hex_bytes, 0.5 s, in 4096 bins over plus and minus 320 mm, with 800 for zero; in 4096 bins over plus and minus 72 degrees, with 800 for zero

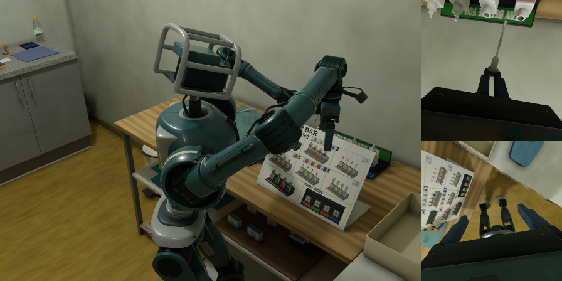R 306 627 1086, 0 100 0, -12 0 -99, 110. L 445 820 1693, 82 37 45, -48 0 88, 11. Base. Camera 1073, -2 50 87, 100 4 0

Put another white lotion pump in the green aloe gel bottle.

80080080080080080000082072E9959EF61086AFFF800800800
